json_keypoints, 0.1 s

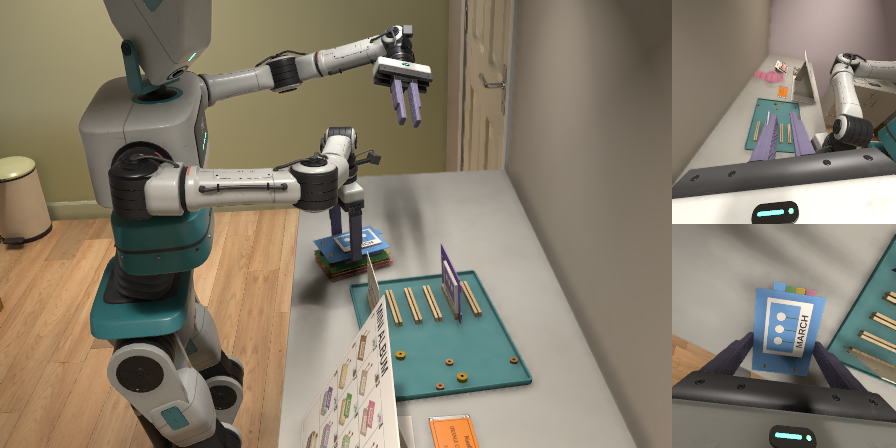R 433 51 881, 0 1 -100, 29 -96 -1, 109. L 589 74 1166, -5 -91 -41, -95 -8 29, 22. Base. Camera 325 -1433 1761, 5 87 -49, 99 -9 -6
{"right": {"points": [433.1, 49.9, 1000.8, 414.2, 112.6, 881.2, 451.3, -11.3, 880.4]}, "left": {"points": [595.0, 182.7, 1215.8, 569.0, 71.8, 1172.5, 609.4, 75.3, 1160.1]}, "base": [0.0, 0.0, 0.000]}

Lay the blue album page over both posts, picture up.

{"right": {"points": [433.7, 50.7, 997.3, 415.3, 111.7, 877.7, 451.5, -8.9, 876.9]}}
